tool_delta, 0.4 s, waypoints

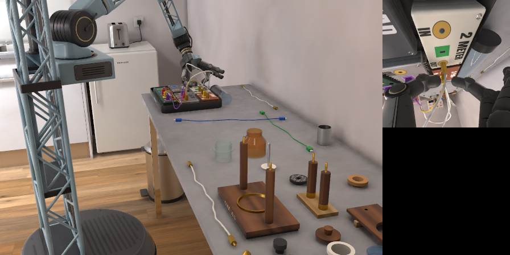R 27 514 2105, 33 75 -57, 94 -25 23, 21, tips 0 -23 157, 30 124 157, 0 21 160, -30 125 157. Base. Camera 599, -1 33 94, 100 3 0

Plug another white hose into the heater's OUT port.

R495496408502512498501t500500500i500501500m500499500r500500500 B500500500
